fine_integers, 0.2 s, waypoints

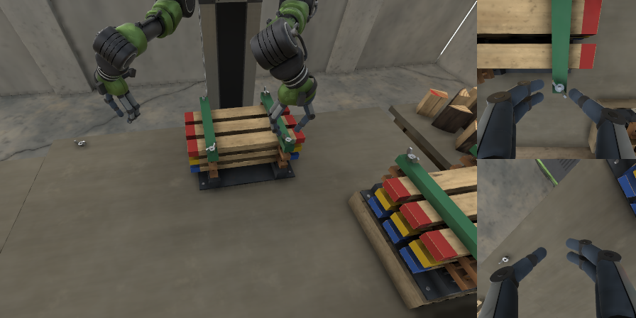R 308 -409 146, 0 1 -100, 60 80 1, 30, tips 0 -24 146, 12 23 147, -12 23 146. L 515 59 204, 0 0 -100, 9 100 0, 38, tips 0 28 146, 12 -27 146, -12 -27 147. Base. Camera 969 -178 629, -64 14 -75, 19 98 3
30807,-40896,14647,-9854,-29801,-155,2964,0,-2398,14556,1151,2276,14689,-1152,2277,14624,51528,5896,20434,-1407,-31365,18,3756,0,2766,14553,1152,-2709,14632,-1151,-2691,14676,0,0,0

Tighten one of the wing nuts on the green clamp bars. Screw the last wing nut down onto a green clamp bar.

30207,-45521,13068,-12921,-28621,-28,2972,0,-2423,14562,1152,2236,14627,-1152,2267,14630,51528,5892,20429,-1407,-31361,11,3743,0,2791,14558,1151,-2719,14626,-1152,-2701,14670,0,9,0
